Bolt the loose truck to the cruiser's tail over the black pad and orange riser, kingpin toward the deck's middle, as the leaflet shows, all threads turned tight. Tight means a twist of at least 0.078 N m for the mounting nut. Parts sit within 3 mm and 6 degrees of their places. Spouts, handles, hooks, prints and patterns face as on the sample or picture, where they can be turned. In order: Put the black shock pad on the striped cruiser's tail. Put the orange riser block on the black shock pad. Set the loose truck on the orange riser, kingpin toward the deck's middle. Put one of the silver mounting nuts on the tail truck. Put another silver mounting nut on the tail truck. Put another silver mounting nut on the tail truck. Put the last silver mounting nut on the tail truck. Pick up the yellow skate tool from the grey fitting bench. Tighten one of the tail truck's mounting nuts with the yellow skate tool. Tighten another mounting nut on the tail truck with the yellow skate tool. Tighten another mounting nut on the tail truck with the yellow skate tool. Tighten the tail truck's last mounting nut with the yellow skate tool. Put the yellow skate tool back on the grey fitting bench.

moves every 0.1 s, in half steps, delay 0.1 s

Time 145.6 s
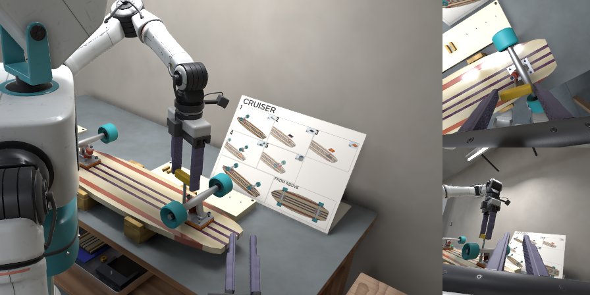C526 R522639430501463593600500499030e449661349 L489643487499600500563500422081e445556545

L500500500500392500500
R500500500 L500500500500396500460
L500500500500410500460
L500500500500428500460
L500500500501460501500
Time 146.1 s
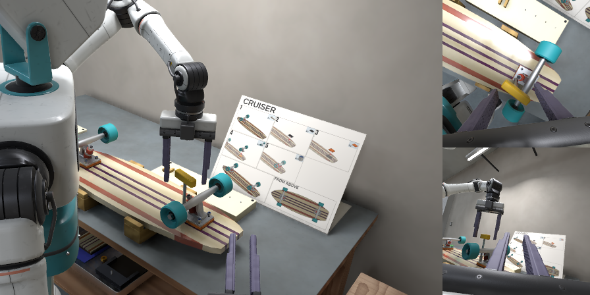C526 R522639430501463593600500499030e449661349 L489643487500600499600500507081e443549541

L500500500501490501460
L500500500500522500460
L500500500500548500462e501508507
L499500501500570500500
L500500500500584500500
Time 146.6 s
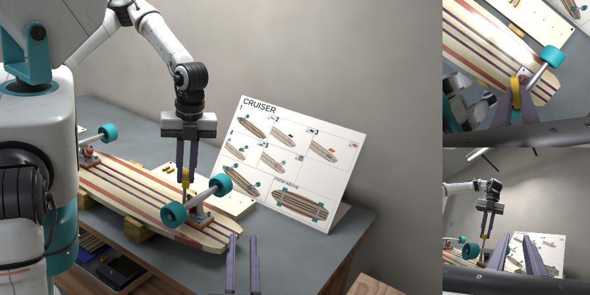C526 R522639430501463593600500499030e449661349 L489643487499600500600501508017e443549540

L500500500500590500500
L500500500500590500500
L500500500500590500500
L500500500500588500500e503518513
L500500500499576501500
